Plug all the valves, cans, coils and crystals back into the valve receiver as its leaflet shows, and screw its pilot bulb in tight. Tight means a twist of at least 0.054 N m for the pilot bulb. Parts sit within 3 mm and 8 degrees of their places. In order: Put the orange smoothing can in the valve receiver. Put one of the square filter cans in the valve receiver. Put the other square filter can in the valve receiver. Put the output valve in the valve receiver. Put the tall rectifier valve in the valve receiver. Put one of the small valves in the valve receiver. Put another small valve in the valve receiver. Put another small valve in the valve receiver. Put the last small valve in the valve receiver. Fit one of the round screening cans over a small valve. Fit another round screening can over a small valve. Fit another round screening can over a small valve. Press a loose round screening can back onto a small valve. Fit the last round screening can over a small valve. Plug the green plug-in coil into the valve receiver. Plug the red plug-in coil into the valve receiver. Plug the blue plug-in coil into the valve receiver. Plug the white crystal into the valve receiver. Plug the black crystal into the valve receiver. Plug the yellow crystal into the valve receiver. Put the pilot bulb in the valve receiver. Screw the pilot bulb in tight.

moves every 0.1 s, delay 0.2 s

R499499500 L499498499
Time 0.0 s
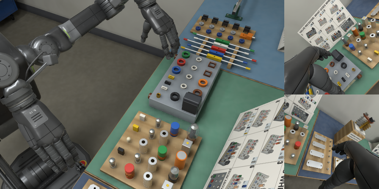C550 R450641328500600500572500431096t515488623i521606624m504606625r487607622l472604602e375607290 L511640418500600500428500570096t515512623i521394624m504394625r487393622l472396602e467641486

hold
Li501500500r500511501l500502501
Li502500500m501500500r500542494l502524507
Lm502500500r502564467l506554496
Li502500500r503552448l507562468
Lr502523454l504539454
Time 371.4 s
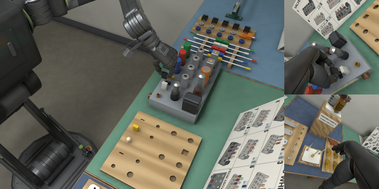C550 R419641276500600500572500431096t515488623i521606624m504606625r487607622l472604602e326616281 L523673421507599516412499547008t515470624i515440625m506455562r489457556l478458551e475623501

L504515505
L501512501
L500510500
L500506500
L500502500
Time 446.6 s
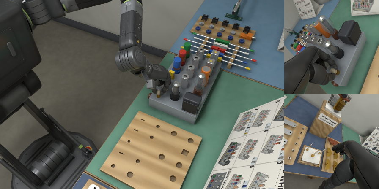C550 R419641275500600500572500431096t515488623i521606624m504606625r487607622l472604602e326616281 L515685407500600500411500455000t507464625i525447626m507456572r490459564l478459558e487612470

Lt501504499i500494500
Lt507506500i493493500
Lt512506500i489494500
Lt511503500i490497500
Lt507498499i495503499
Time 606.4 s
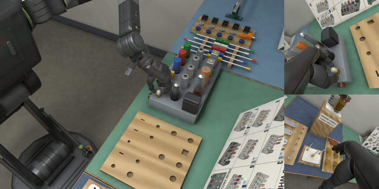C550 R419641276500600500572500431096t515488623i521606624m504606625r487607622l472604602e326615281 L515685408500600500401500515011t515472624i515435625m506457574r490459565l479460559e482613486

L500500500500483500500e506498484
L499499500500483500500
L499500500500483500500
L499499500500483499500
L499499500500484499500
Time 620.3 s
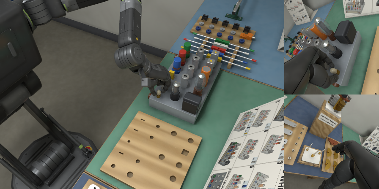C550 R419641276500600500572500431096t515488623i521606624m504606625r487607622l472604602e326616281 L515685407500600499406500465010t515471624i516435626m507456566r490458558l478458553e486612474

Lm499500505r500501505l500500503
Lm499500505l500500503
Lr500500502
hold
Lt500495500i501506500l501500501
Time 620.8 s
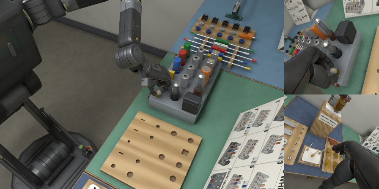C550 R419641276500600500572500431096t515488623i521606624m504606625r487607622l472604602e326616281 L515685407500600500406500465011t515471624i515434626m506457574r490460566l478461559e486612474

hold
L500500501i501506500
Lt500496500i500506500
Lt500499499i500503499
Lt501495498i501506498m500500499r500500499l500500499
Lt501490497i502510496m500500497r500500497l500500497
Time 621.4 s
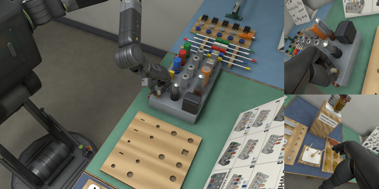C550 R419641276500600500572500431096t515488623i521606624m504606625r487607622l472604602e326616281 L515685407500600500406500465004t515467624i516441626m506456574r490460566l479461560e486612474

L499499501t501489497
Li501510497m500500497r500500497
Lm500500497r500500497l501499498
Lm500500497l501499498
Lm500500497r500500497l501499498
Lm500500497r500500497l500500498
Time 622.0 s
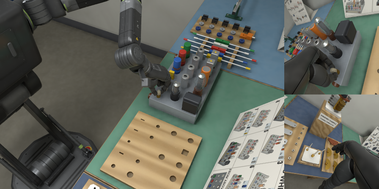C550 R419641276500600500572500431096t515488623i521606624m504606625r487607622l472604602e326616281 L515686407500600500406500465003t515466624i516441626m506456569r490460561l479460555e486612474

hold
Lm500500497r500499497l500500498
hold
Li502510496m500500497l500499498
hold
Lt500490497m500499498r499499499
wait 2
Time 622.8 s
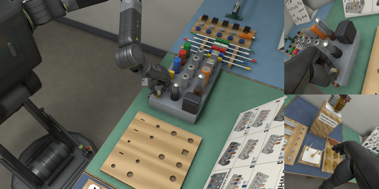C550 R419641276500600500572500431096t515488623i521606624m504606625r487607622l472604602e326616281 L515686407500600500406500465003t515466624i516441625m506455563r490458556l478459551e486612474

Lt501485495i502515494r500498500
Lt501482494i503519493
hold
Lt501481494r500500499
Lt501482493i503519492
hold
L500499501500502500500
L500499501500504500500
L499498501500506500500t501488496i501513495l500499500
L499498501500506499500t500492498i500508497
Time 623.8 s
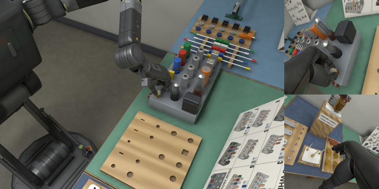C550 R419641276500600500572500431096t515488623i521606624m504606625r487607622l472604602e326616281 L515686407500600500405500467002t515466624i517442625m506455563r490457556l478459551e486612474

L499499501500506499500
L499499501500506500500
L499499501500506500500
L500499501500505500500
L500499501500503500500
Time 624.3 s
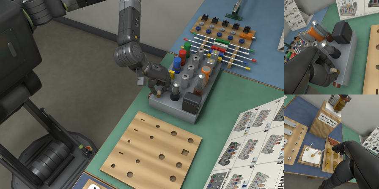C550 R419641276500600500572500431096t515488623i521606624m504606625r487607622l472604602e326616281 L515686407500600500403500477003t516466624i516441625m506455563r490457556l478458551e486612477

hold
hold
hold
hold
hold
hold
hold
hold
Lt498492497
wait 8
L499498501500502500500
L500498501500504500500
L500498501499505500500
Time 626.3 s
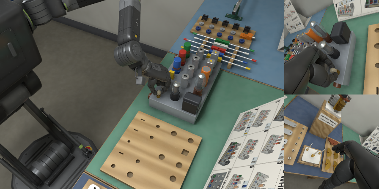C550 R419641276500600500572500431096t515488623i521606624m504606625r487607622l472604602e326616281 L515686407500600500402500480003t516466624i516441625m506455563r490457556l478458551e485612478

L500498501499504500500
hold
L500499501500501500500
hold
hold
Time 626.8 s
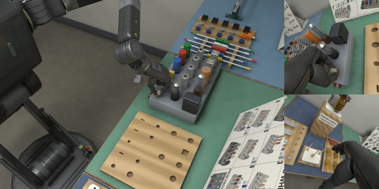C550 R419641276500600500572500431096t515488623i521606624m504606625r487607622l472604602e326616281 L515686407500600499401500485004t516467624i516441625m506455563r490457556l478458551e485613479

Lt497492498
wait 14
L499499501500502500500
L499498502500504500500
L499499502500505500500
L499499502500504500500t497490497i502509497
Lt497488496i502511496
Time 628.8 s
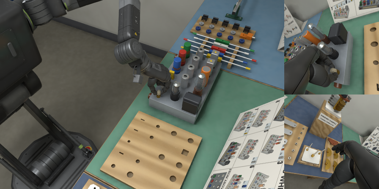C550 R419641276500600500572500431096t515488623i521606624m504606625r487607622l472604602e326616281 L515686407500600500401500490004t516467624i516442625m506455563r490457556l478458551e484613481

L499499501500501500500t497486495i502513495
Lt498485495i502515495
Lt499483494i503517493
Li503518493
hold
Lt499483494
Lt500482493i504519492
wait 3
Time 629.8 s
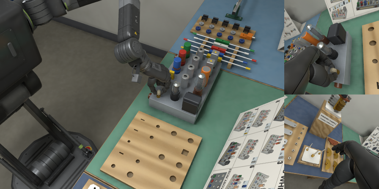C550 R419641276500600500572500431096t515488623i521606624m504606625r487607622l472604602e326616281 L515686407500600500400500491002t515465624i518442625m506455563r490457556l478458551e484613481

Li499518493
hold
hold
L500499502t502482493i503519492
hold
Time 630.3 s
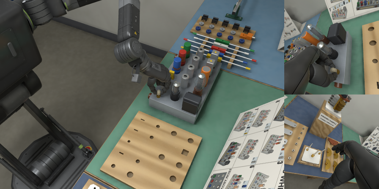C550 R419641276500600500572500431096t515488623i521606624m504606625r487607622l472604602e326616281 L515686407500600500400500492002t513465624i516442625m506455563r490457556l478458551e484613481

hold
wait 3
L499498502500502500500t503481494i503518493
L499499502500503500500
L500499502500504500500
L500499501500504500500
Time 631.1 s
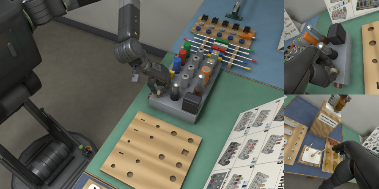C550 R419641275500600500572500431096t515488623i521606624m504606625r487607622l472604602e326616281 L515686407500600500400500493002t514466624i517442625m506455563r490457556l478458551e484613482

hold
hold
hold
hold
hold
Lt503481493
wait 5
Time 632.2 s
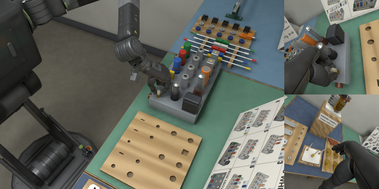C550 R419641276500600500572500431096t515488623i521606624m504606625r487607622l472604602e326616281 L515686407500600500400500497002t515466624i517442625m506455563r490457556l478458551e484613483

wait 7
L500499501500502500500
L500499500500504500500
L500499500500505500500t504481493
L499499500499504500500
L499499501499503500500
hold
L500499500
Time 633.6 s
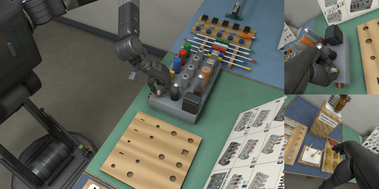C550 R419641276500600500572500431096t515488623i521606624m504606625r487607622l472604602e326616281 L515685408500600499400500503002t516465624i517442625m506455563r490457556l478458551e483614485

Le500496496
hold
hold
hold
hold
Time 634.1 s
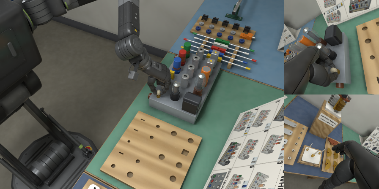C550 R419641276500600500572500431096t515488623i521606624m504606625r487607622l472604602e326616281 L515685408500600499400500504002t516466624i517442625m506455563r490457556l478458551e483613484

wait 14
L500499500500502500500
L500499501500503500500
L500499501500504500500
L499499500500504500500
hold
hold
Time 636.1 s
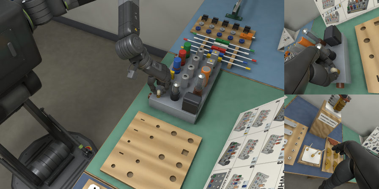C550 R419641276500600500572500431096t515488623i521606624m504606625r487607622l472604602e326616281 L515685408500600499400500509002t517465624i517442625m506455563r490457556l478458551e483613486

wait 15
Lt502483494i502516494
Lt500492498i500508498
Lt500501500i499500500
Li500499500
Lt500502500i500499500
Lt500502500i500498500
Lt501504500i500497500
Lt499504500i499496499m500502503r500502504l501502502
Lm500501504r500501504l500501503
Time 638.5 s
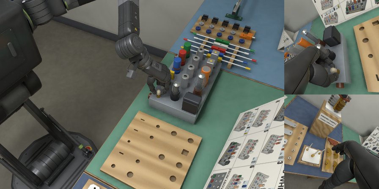C550 R419641276500600500572500431096t515488623i521606624m504606625r487607622l472604602e326616281 L515685407500600499400500510007t517469624i517438626m506455563r490457556l478458551e482613486

Lm500501508r500502507l501502506
Li499499500m500500505l500501503
Lr500500504
Lm500500502r500500502l500500502
Lm500500502r500500502
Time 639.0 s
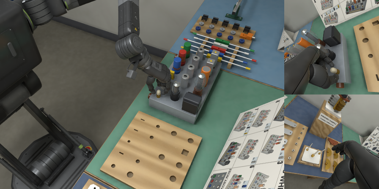C550 R419641276500600500572500431096t515488623i521606624m504606625r487607622l472604602e326616281 L515685408500600499400500509011t516472624i515434625m506457570r490459564l478460556e482613486

Lm500500502
Lm500500502r500500502l500500502
L500499501500499500500m500500502
L500499501500494500500m500500502
L500499500500488500500l501501501
L500499500500484500500
L500500500500483499500e506496482
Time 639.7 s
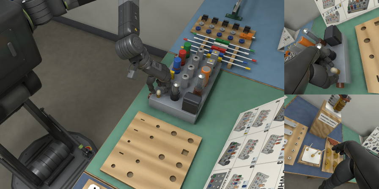C550 R419641276500600500572500431096t515488623i521606624m504606625r487607622l472604602e326616281 L515685408500600499400500502011t516472624i515434625m506457573r490459566l478461559e483613484

L500500501501482500500
L500500500501482500500
L500499500500482500500
L500499500500482500500
L500499501500482500500
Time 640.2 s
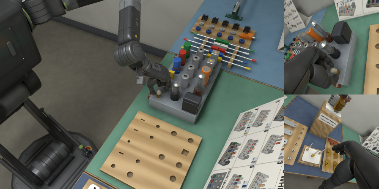C550 R419641276500600500572500431096t515488623i521606624m504606625r487607622l472604602e326615281 L515686407500600500404500472011t516472624i515434625m506457574r490459566l479461560e486612476

Re500501500 L500499501500482500500e504498482
L500499501500482500500
L500499500500484500500
hold
hold
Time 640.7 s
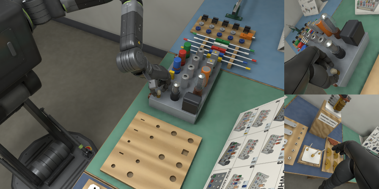C550 R419641276500600500572500431096t515488623i521606624m504606625r487607622l472604602e326615281 L515685407500600500417500445011t516472624i515434625m506457574r490459566l479461560e488612468

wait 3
L499499501
L499499501500501500500
L499499502
hold
hold
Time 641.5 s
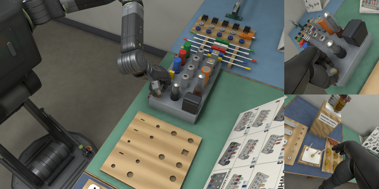C550 R419641276500600500572500431096t515488623i521606624m504606625r487607622l472604602e326615281 L515686407500600500418500443011t516472624i515434625m506457574r490459566l479461560e488612468

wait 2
Lt499495500i500504500
hold
Li500505500
Lt500495500i500505500
Lt500501500i500505500
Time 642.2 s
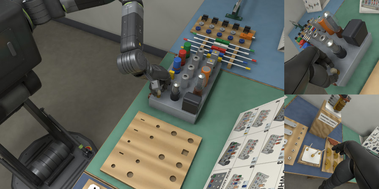C550 R419641276500600500572500431096t515488623i521606624m504606625r487607622l472604602e326615281 L515686407500600500418500443006t515468624i515437625m506457574r490459566l479461560e488612468

Lt500501500i500505500
Lt500496499i500503499
Lt501490497i501507497m500500498r500500498l500499498
Lt501487496i502510496m500500497r500500497l500500497
Ll501500497
Lt501489497m500500497r500500497l501500497
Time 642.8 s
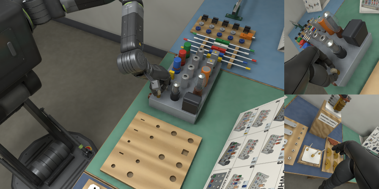C550 R419641276500600500572500431096t515488623i521606624m504606625r487607622l472604602e326615281 L515686407500600500418500443003t515467624i516441625m506457573r490459565l479461559e488612468

Lm500500497r500500497
Lm500500497l500500498
Lm500500497r500500497l500500498
hold
Lm500500497r500500497l500499498
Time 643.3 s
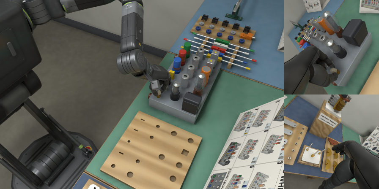C550 R419641276500600500572500431096t515488623i521606624m504606625r487607622l472604602e326615281 L515686407500600500418500443003t515467624i516442625m506457567r490460560l479461554e488612468

hold
Lm500500497r500499498l500499498
hold
hold
Lt502489497m500499499r499499499l500499499
hold
hold
Lt502484495i502515495r500499499
Lt503480493i503518493
Lr500499499
Lt503479493i503519492
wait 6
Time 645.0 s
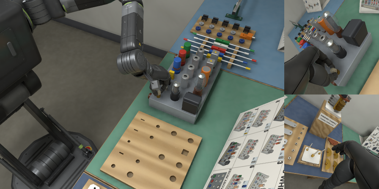C550 R419641276500600500572500431096t515488623i521606624m504606625r487607622l472604602e326615281 L515686407500600500417500443002t515466624i516442625m507455563r490457556l478459551e488612468

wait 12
L500499501500503500500
L499499501500505500500
L499499501500507500500
L500499501500506500500
L500499501500504500500
hold
hold
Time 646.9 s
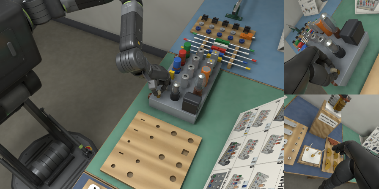C550 R419641276500600500572500431096t515488623i521606624m504606625r487607622l472604602e326615281 L515686407500600500413500451002t515466624i516442625m507455563r490457556l478459551e487612470

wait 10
L500499501500503500500
L500499501500505500500
L500499501500507500500
L500499501500506500500
L500499500500504500500
